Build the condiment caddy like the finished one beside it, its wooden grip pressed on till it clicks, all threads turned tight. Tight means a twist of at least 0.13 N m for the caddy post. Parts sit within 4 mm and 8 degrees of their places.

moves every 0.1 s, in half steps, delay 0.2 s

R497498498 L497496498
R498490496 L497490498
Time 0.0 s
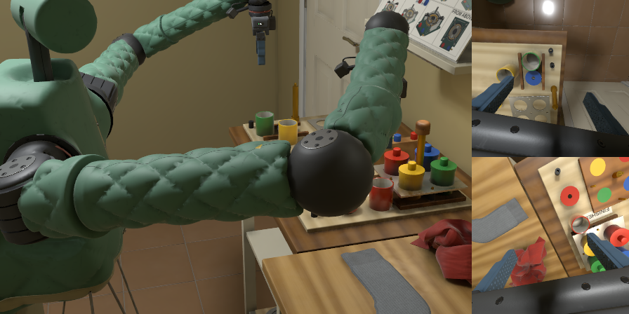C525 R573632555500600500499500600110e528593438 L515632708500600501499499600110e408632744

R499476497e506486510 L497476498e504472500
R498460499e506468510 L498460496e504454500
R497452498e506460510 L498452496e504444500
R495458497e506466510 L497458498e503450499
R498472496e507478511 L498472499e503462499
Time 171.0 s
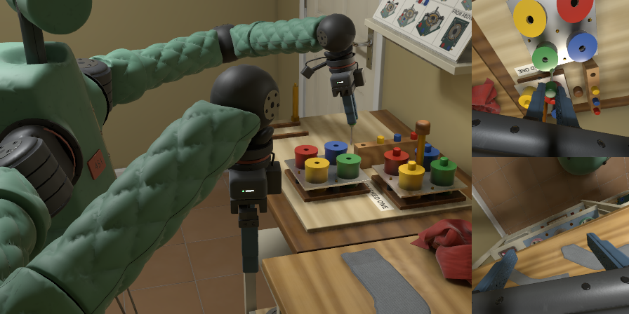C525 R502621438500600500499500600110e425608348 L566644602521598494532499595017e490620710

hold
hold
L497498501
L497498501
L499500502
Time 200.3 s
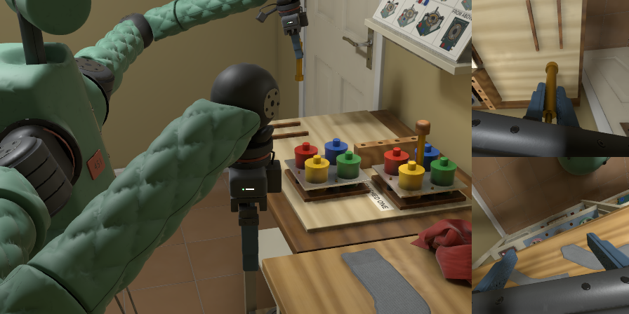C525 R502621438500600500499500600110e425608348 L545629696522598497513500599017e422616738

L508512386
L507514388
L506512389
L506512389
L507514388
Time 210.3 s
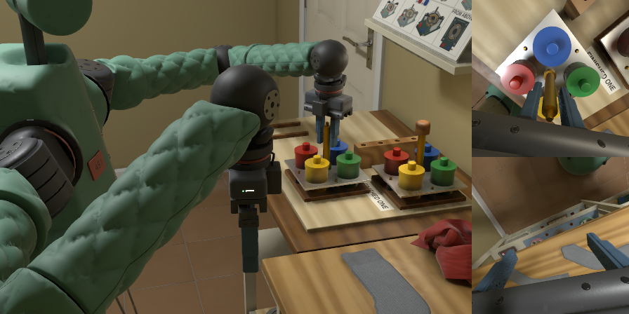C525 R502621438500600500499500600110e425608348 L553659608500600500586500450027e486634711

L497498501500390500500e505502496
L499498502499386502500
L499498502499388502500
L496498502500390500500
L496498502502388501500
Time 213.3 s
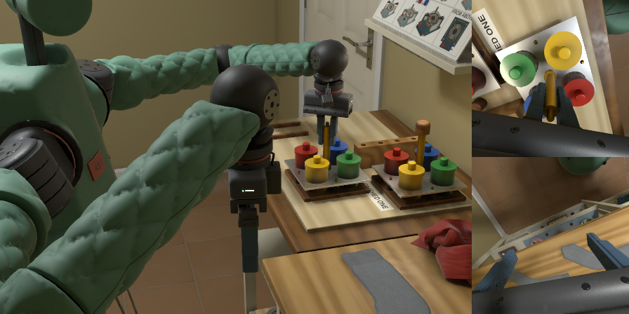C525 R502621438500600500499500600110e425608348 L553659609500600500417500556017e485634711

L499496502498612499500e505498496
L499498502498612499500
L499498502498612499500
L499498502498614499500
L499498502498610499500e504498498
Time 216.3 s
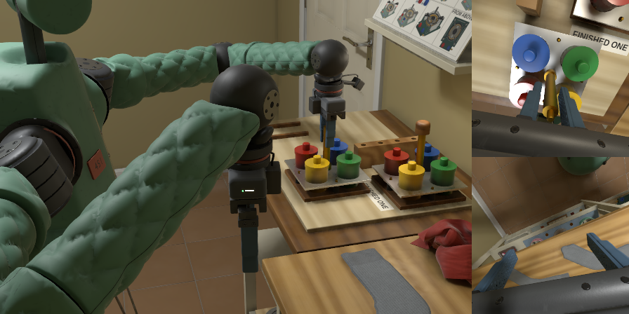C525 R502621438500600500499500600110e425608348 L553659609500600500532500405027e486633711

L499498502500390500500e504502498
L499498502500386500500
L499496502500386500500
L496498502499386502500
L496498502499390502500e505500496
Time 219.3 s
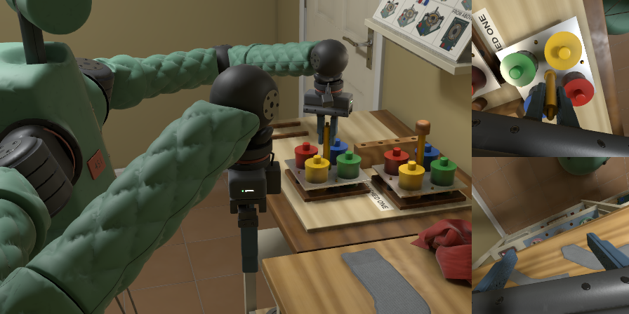C525 R502621438500600500499500600110e425608348 L553659609500600500417500556018e486634711

L498498503500614500504
L499498502498614499500e505496496
L499498502498612499500
L499498502498612499500
L499498502498612499500
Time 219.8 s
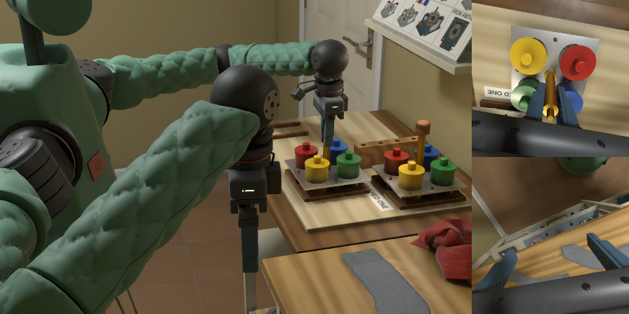C525 R502621438500600500499500600110e425608348 L553659609500600500507500600017e486633711

L499498502498612499500
L499498502498612499500e504498498
L499498502498610499500
L499498502497610501500
L499498502497614501500
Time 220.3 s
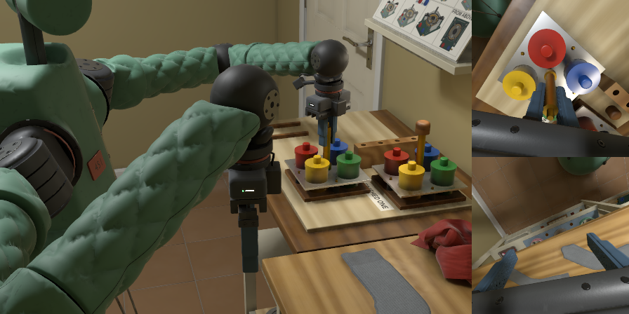C525 R502621438500600500499500600110e425609348 L553659609500600501589500546017e486633711

L499498502497612501500e504498498
L499498502497614501500
L499498502497614501500
L499498502497614501500
L499498502497612501500e501500498
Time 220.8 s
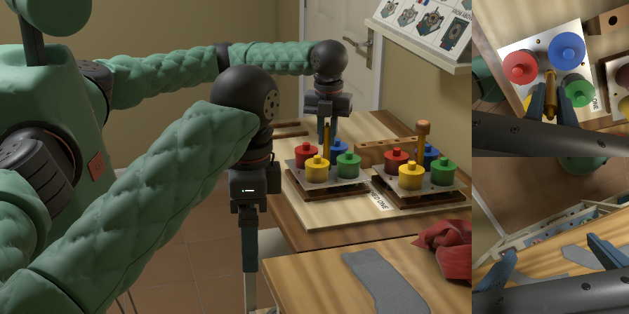C525 R502621438500600500499500600110e425609348 L553659609500600501585500448017e486633712

L499498502498612499500
L499498502498614499500
L499498502498612499500
L499498502498612499500e503500499
L499498502498614499500
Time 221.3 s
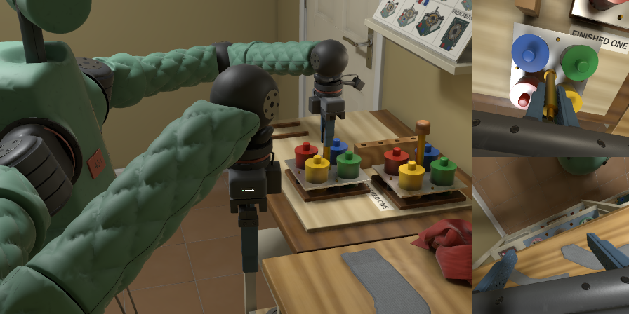C525 R502621438500600500499500600110e425608348 L553659609500600500509500400017e485632711

L499498502498600499510
L499498502498522499500
L499498502500438500500e503502499
L499498502500396500500
L497498501500386500500
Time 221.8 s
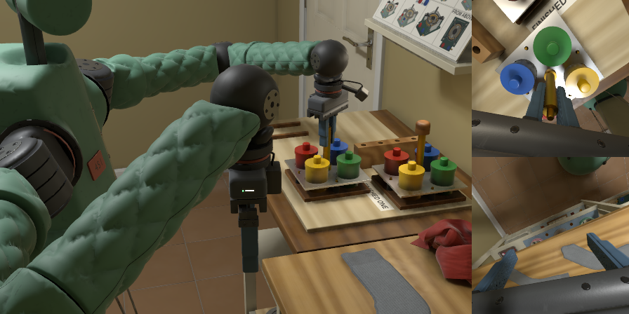C525 R502621438500600500499500600110e425608348 L553659609500600500443501418027e486632712

L497498501498386499500
L496498502500388500500e505498496
L498498503500388500500
L499496502500388500500
L497496501500388500500
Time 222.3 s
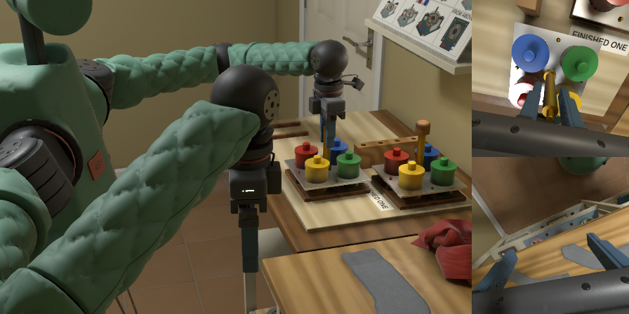C525 R502621438500600500499500600110e425608348 L553659609500600500541500409027e485632712

L497498501500388500500
L499500502500388500500e505502496
L498498503499390502500
L496496502499388502500
L497498501500388500500
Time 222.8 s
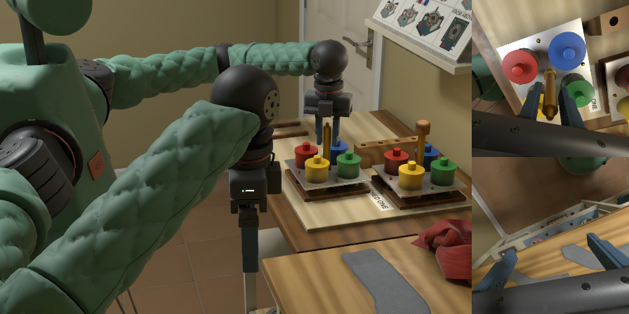C525 R502621438500600500499500600110e425608348 L553659609500600500599500489027e485633712

L499498502502388501500e509500493
L499498502500386500500
L499496502500388500500
L496498502500388500500
L496498502500388500500
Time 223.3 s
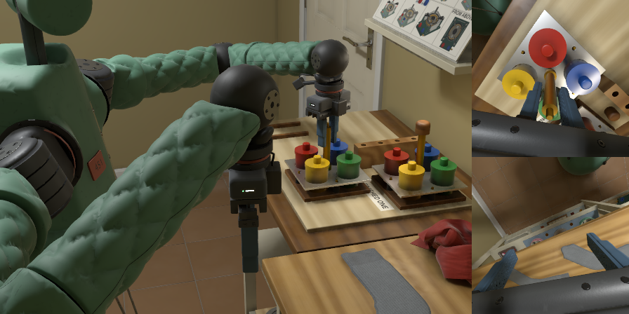C525 R502621438500600500499500600110e425609348 L553659609500600500561500579027e486633711

L498498503500388500500e506500494
L499496502499388502500
L499496502500388500500
L497498501500388500500
L497498501500390500500
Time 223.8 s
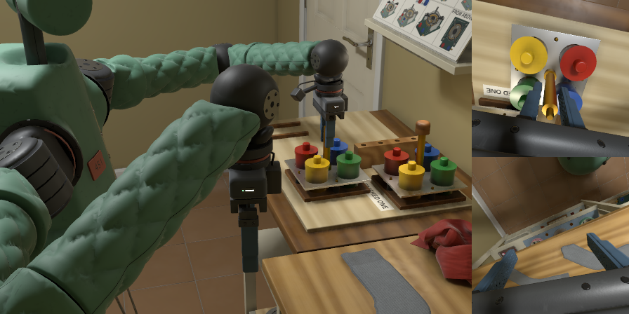C525 R502621438500600500499500600110e425608348 L553659609500600500464500593027e486634711

L497498501500390500500e504500498
L498498503500388500500
L498496503500386500500
L499496502500396500500
L497498501500432500500
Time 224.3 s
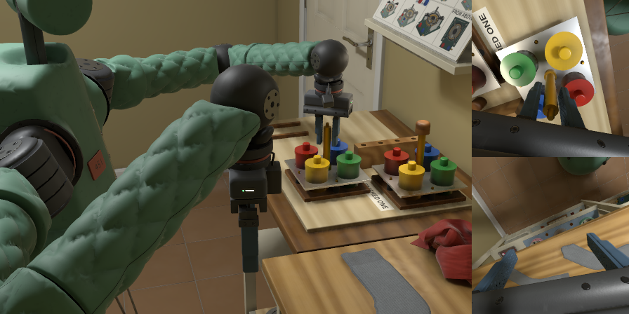C525 R502621438500600500499500600110e425608348 L553659609500600500402500518027e486634711

hold
L498498503500496500500
hold
L499498502500508500486
L497498501500546500500
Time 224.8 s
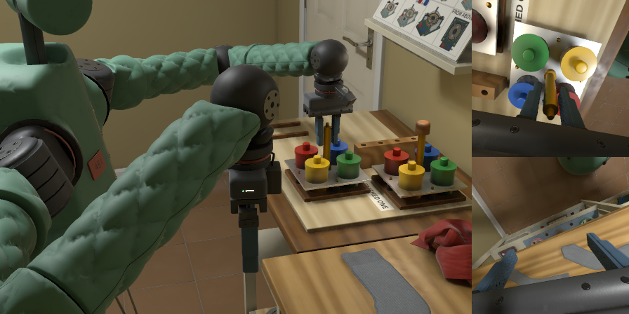C525 R502621438500600500499500600110e425608348 L553659609500600500403500478027e486635711

L499498502498588499500e504496498
L499498502498608499500
L499498502500610500493
L499498502500610500500
L499498502498612499500e505496496
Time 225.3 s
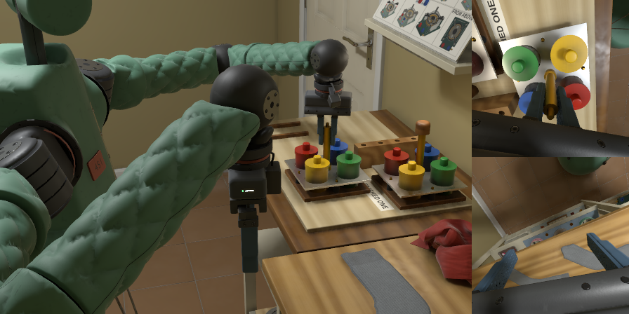C525 R502621438500600500499500600110e425608348 L553659609500600500408500540018e486634711

L499498502498614499500
L499498502498610499500
L499498502498610499500
L499498502498612499500
L499498502498614499500e505496496
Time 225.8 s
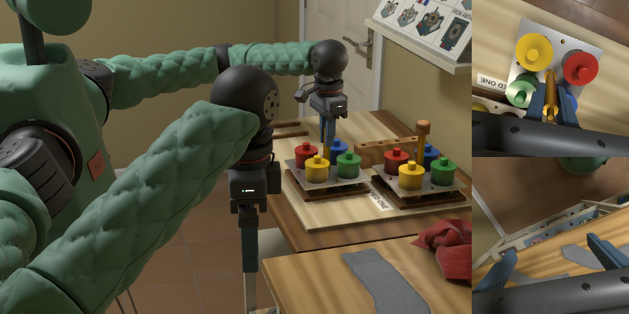C525 R502621438500600500499500600110e425608348 L553659609500600500476500597017e486633711

L499498502498612499500
L499498502498612499500
L499498502498614499500
L499498502498612499500
L499498502497610501500e504496498
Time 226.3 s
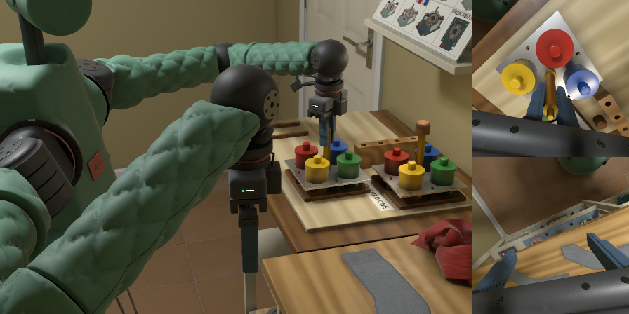C525 R502621438500600500499500600110e425608348 L553659609500600501578499563017e486633711

L499498502497612501500
L499498502497612501500
L499498502497612501500
L499498502497612501500e505498496
L499498502498610499500
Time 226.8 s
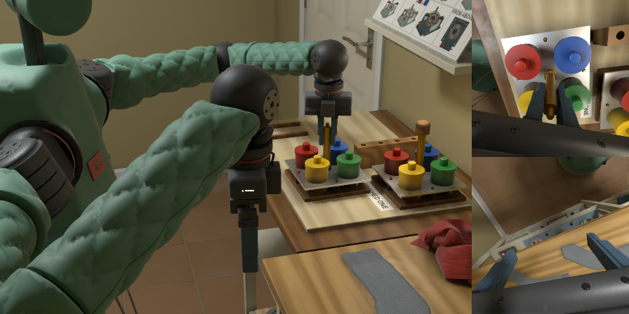C525 R502621438500600500499500600110e425609348 L553659609500600501594500466017e486633711

L499498502498610499500
L499498502498614499500
L499498502498612499500
L499498502498610499500e505496496
L499498502498610499500
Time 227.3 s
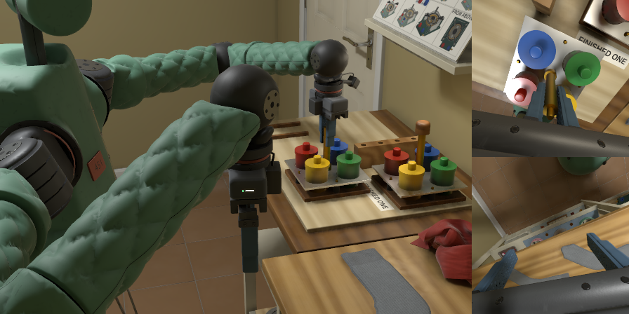C525 R502621438500600500499500600110e425609348 L553659609500600501519500402017e486633711

L499498502498612499500
L499498502498598499510
L499498502499524502500
L499498502499438502500e504500498
L499498502500396500500
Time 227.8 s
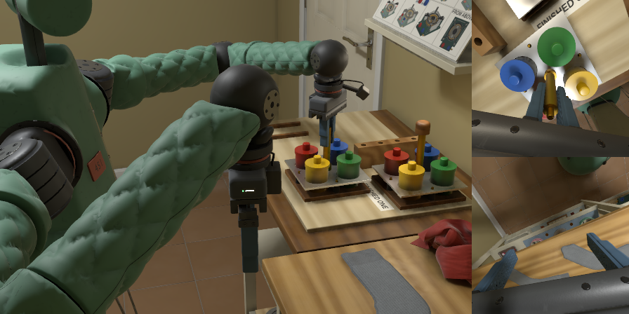C525 R502621438500600500499500600110e425609348 L553659609500600501435501424017e486632711

L498498503500388500500
L497498501500388500500
L497498501500386500500
L497498501500390500500e505500496
L498498503500386500500
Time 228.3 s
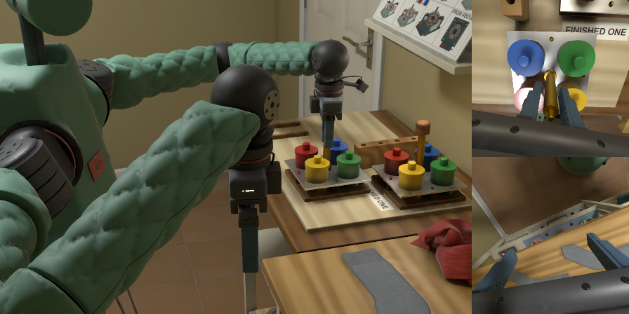C525 R502621438500600500499500600110e425609348 L553659609500600500522500402027e486633711

L498496503500386500500
L497498501500390500500
L497498501500388500500e505504496
L499498502502388501500
L498498503501390503500
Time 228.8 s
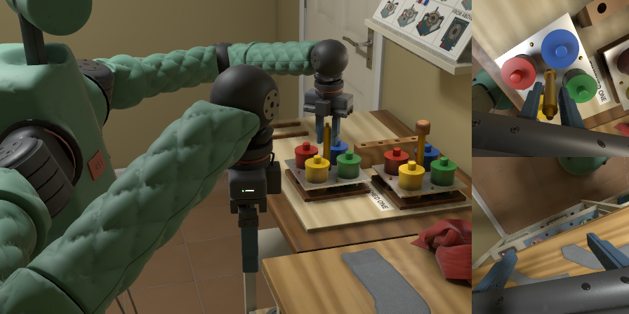C525 R502621438500600500499500600110e425608348 L553659609500600500591500459027e485633712

L497498501499388502500e504502498
L498498503500388500500
L498496503500388500500
L497498501500386500500
L497498501500388500500
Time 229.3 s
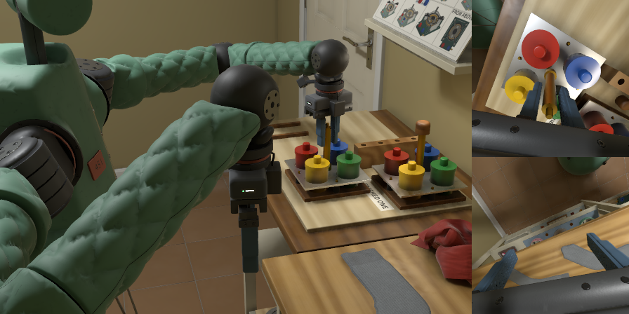C525 R502621438500600500499500600110e425608348 L553659609500600500576500565027e485633712

L499498502500390500500e505500496
L499496502500388500500
L498496503500388500500
L496498502499388502500
L497498501500388500500
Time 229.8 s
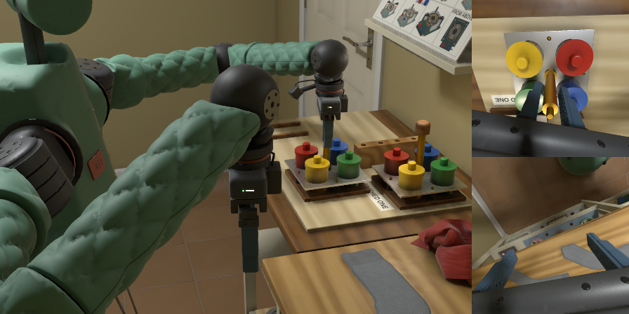C525 R502621438500600500499500600110e425608348 L553659609500600500483500599027e485634711

L499498502500388500500e505500496
L499498502500390500500
L498496503500390500500
L497498501500388500500
L497498501499394502500
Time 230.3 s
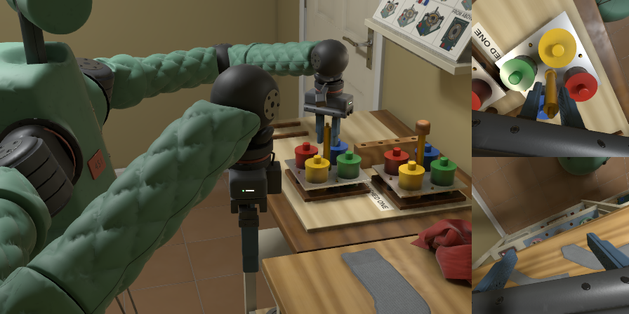C525 R502621438500600500499500600110e425608348 L553659609500600500407500537027e485634711

L497498501499432502500e504502498
L498498503500472500500
hold
hold
L497498501500546500486
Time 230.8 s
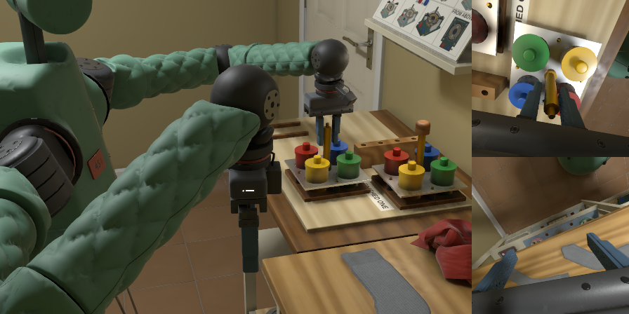C525 R502621438500600500499500600110e425608348 L553659609500600500403500477027e485634711

L497498501500592500500
L497498501498614499500
L499498502498612499500e503500499
L499498502500610500500
L499498502500612500493
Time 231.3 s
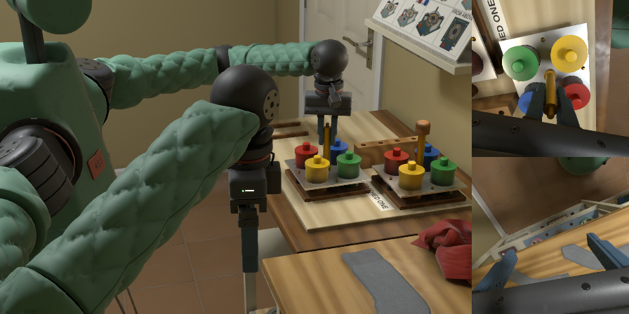C525 R502621438500600500499500600110e425608348 L553659609500600500408500539018e486634711

L499498502498612499504e505496496
L499498502498614499500
L499498502498612499500
L499498502498610499500
L499498502498610499500
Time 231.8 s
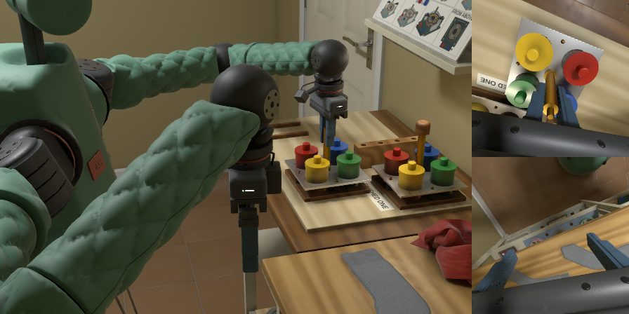C525 R502621438500600500499500600110e425608348 L553659609500600500486500599017e486633711

L499498502498612499500e505498496
L499498502498612499500
L499498502498612499500
L499498502498614499500
L499498502497614501500e504496498
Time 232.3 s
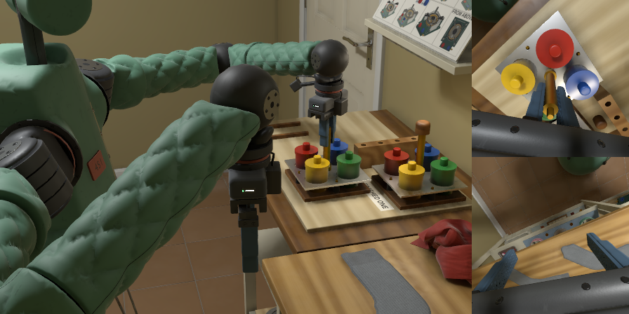C525 R502621438500600500499500600110e425608348 L553659609500600501577499564017e486633711

L499498502497612501500
L499498502497614501500
L499498502497614501500
L499498502497608501500
L499498502497584501500e505496496
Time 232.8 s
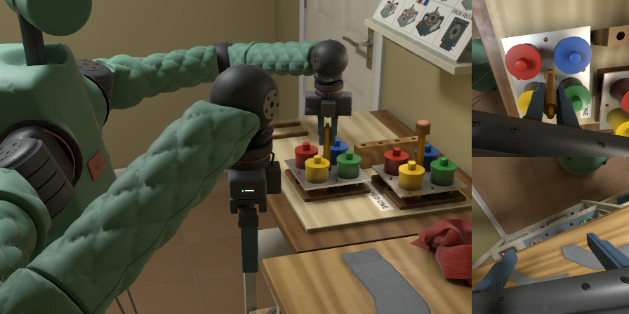C525 R502621438500600500499500600110e425609348 L553659609500600501594500467017e486633711

L499498502498552499500
L499498502500540500500
L499498502500538500500
L499498502498536499500
L499498502500542500500
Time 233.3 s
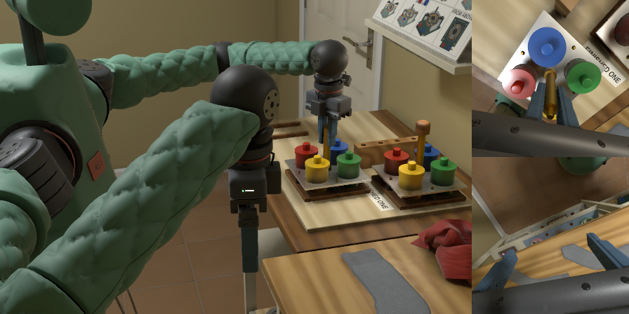C525 R502621438500600500499500600110e425609348 L553659609500600500558500418017e486632712

L499498502500568500500
L499498502498594499500
L499498502498608499500e505498496
L499498502498614499500
L499498502498612499500
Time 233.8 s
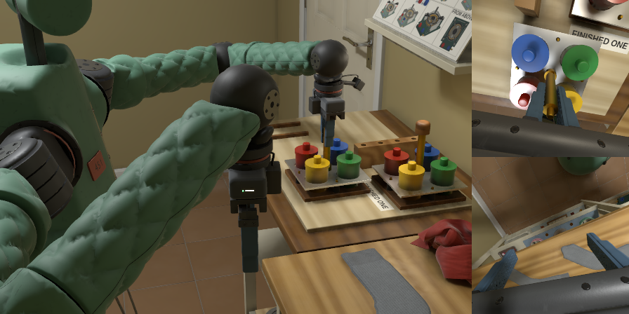C525 R502621438500600500499500600110e425609348 L553659609500600500499500400017e486632712

L499498502498604499510
L499498502498552499500
L499498502497498501500
L496498502499468502500
L496498502500462500500e505496496
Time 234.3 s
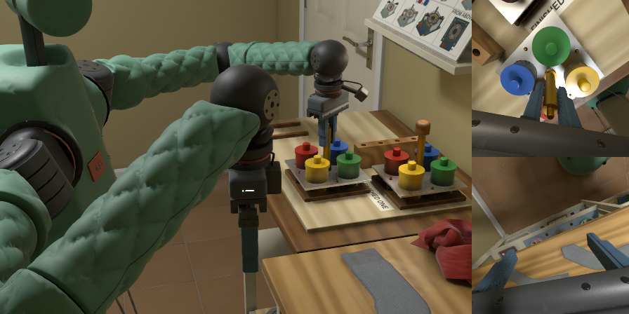C525 R502621438500600500499500600110e425609348 L553659609500600500432500427027e486632712

L497498501500462500500
L499496502500458500500
L499498502500432500500
L499498502500404500500
L496498502500390500500
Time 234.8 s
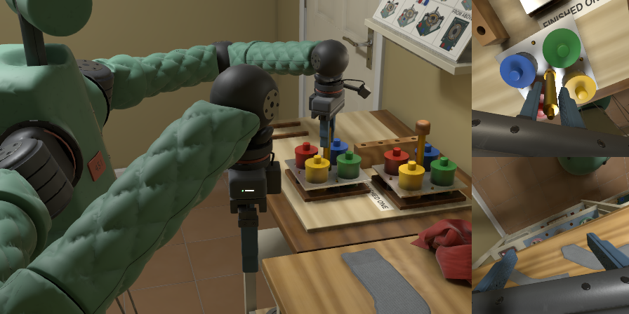C525 R502621438500600500499500600110e425609348 L553659609500600500464500407027e486632712

L496498502500388500500e506498494
L497498501500388500500
L499496502500390500500
L499496502502388501500
L499498502502388501500
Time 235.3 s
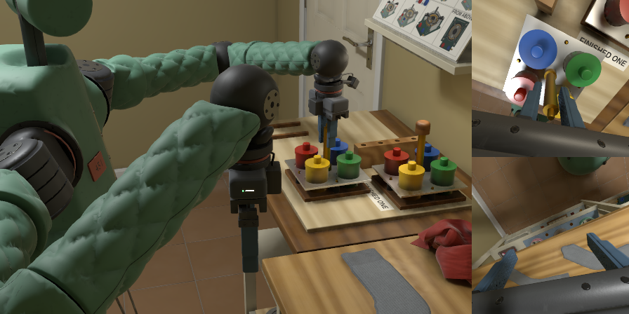C525 R502621438500600500499500600110e425609348 L553659609500600500551500414027e485632712

L497498501500388500500
L496498502500386500500e501504498
L498498503500388500500
L498498503500388500500
L497500501499388502500e504504498
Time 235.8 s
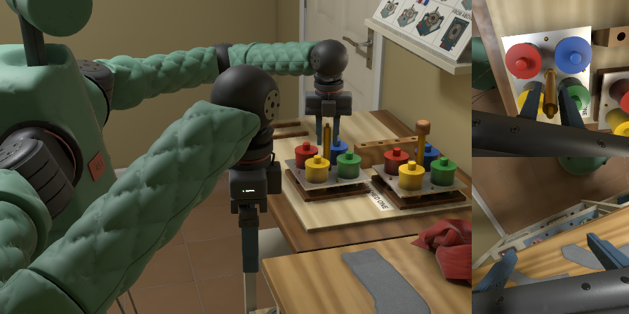C525 R502621438500600500499500600110e425608348 L553659609500600500600500509027e485633712

L497496501499388502500
L499496502500390500500
L499498502502388501500
L499498502502386501500e508502495
L497496501500386500500
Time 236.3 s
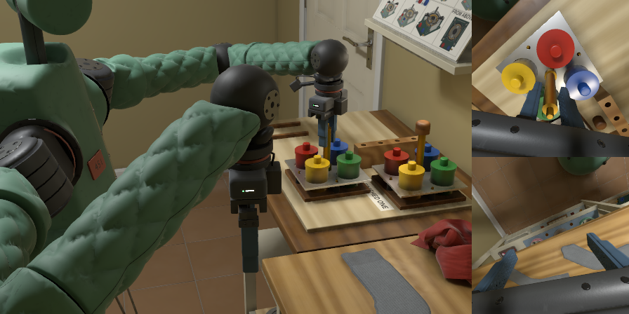C525 R502621438500600500499500600110e425608348 L553659609500600500545500589027e486634711

L496496502500388500500
L496498502500386500500
L499498502500388500500e505502496
L499498502500388500500
L499496502500386500500
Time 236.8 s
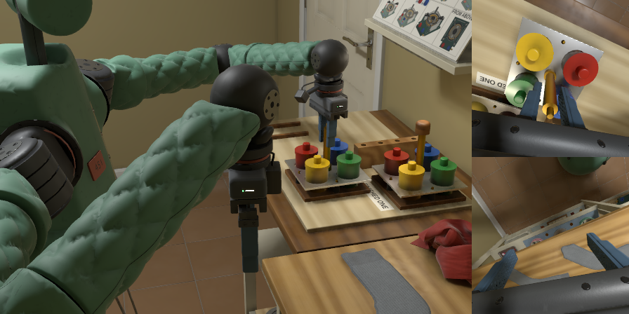C525 R502621438500600500499500600110e425608348 L553659609500600500446500584027e486634711

L497498501500386500500
L499498502500388500500
L498498503500394500500e505498496
L498498503500434500500
hold
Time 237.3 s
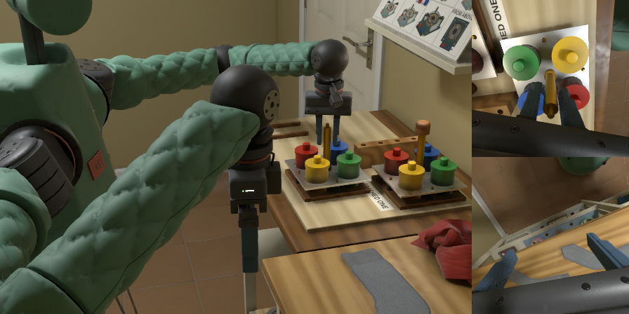C525 R502621438500600500499500600110e425608348 L553659609500600500400500506027e486635711

hold
hold
L497498501500546500486
L497498501498592499500
L499498502498610499500
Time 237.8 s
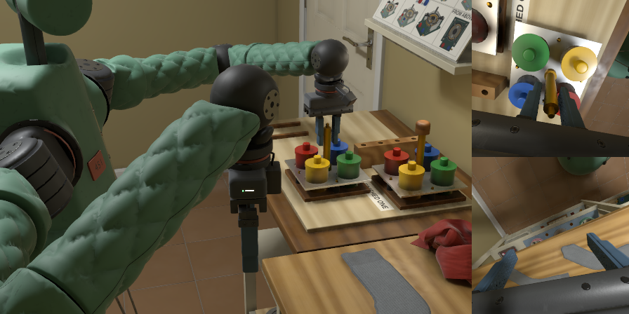C525 R502621438500600500499500600110e425608348 L553659609500600500402500481027e486634711

L498498503500610500500
L499498502500496500493
hold
hold
L499498502500492500504
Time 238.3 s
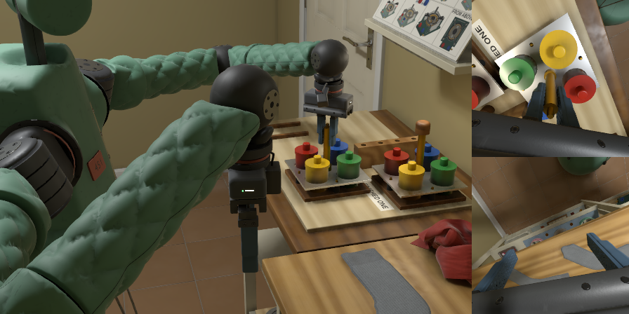C525 R502621438500600500499500600110e425608348 L553659609500600500406500534018e486635711

hold
hold
L499498502500516500500
L499498502500542500500
L499498502500558500500e503498499
